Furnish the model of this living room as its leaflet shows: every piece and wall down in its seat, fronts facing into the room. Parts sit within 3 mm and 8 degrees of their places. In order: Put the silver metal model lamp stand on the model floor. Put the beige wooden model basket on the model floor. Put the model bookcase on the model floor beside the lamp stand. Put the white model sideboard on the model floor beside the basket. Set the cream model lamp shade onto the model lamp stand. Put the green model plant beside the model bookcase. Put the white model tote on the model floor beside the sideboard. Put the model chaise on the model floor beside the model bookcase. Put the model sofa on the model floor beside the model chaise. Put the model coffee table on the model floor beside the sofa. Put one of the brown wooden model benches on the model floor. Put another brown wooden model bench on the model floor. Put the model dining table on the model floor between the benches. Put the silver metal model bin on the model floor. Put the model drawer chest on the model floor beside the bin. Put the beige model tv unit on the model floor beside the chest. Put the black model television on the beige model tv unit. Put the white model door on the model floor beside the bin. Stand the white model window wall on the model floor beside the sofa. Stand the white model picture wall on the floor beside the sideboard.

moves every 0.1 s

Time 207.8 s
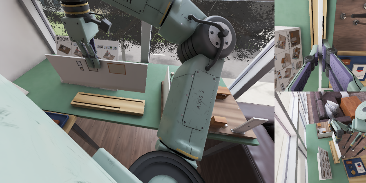C548 R461552336499600501484501401006e542528317 E534548

R535492458500501501500e536504483
R548500477499501501500e545511480
R555500505e544514479
R555496528499500501500e534514483
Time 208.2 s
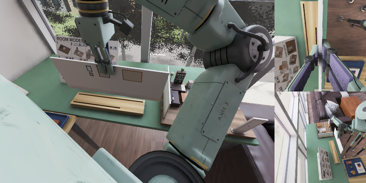C548 R478549326497600502483501401006e558530309 E534548

R551492543e526508483
R548492548500501501500e518498481
R548492550e513492481
R548494550e507491485
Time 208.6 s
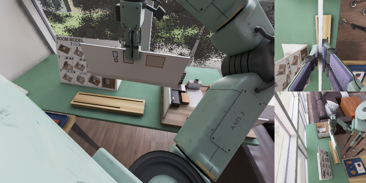C548 R498546344495600500483499402006e566531302 E534548

R548495551e503491490
R547497550e498493496
R550499550e496495500
R550504548e494498504
